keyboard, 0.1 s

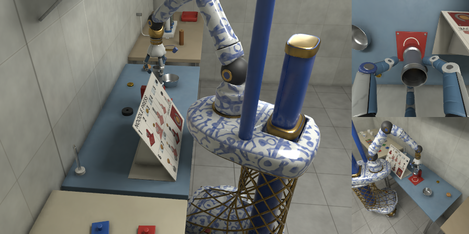R -98 723 1428, -1 100 -1, -56 -1 -83, 59, tips 0 -37 147, 32 19 147, -33 19 147. Base. Camera 928, 0 58 82, 100 1 0

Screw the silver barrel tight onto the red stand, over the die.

> d1 q13 x1
